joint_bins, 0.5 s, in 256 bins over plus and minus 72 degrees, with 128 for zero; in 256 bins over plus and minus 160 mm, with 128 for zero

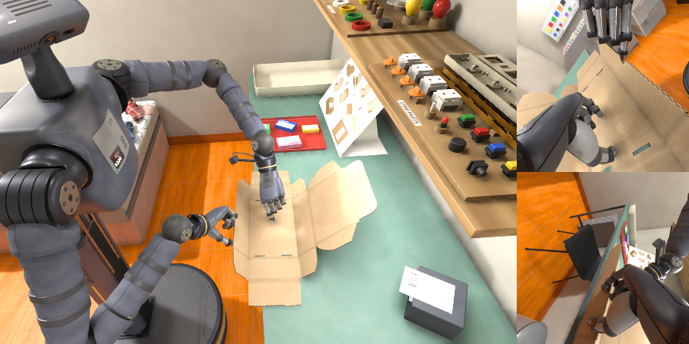R joints -3 32 -40 133 15 -57 -45, 377 -58 897, 65 -5 -76, 7 100 -1, 33, tips 16 13 124, 16 79 125, 6 43 74, -10 40 66, -22 39 60. L joints 76 35 -107 93 96 -30 -48, 501 49 867, 19 -1 -98, 6 100 0, 38, tips 13 -10 124, 14 -82 125, 6 -44 73, -10 -41 65, -22 -39 59. Torso joints 764. Base. Camera 449 -629 1664, 2 74 -68, 100 -6 -4

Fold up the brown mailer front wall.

151 125 132 112 157 116 126 85 127 129 128 128 128 128 128 128 128 128 128 128 128 128 128 128 128 128 128 128 128 128 95 128 128 128 128 128 128 128 128 128 128 128 128 128 128 128 128 128 128 128
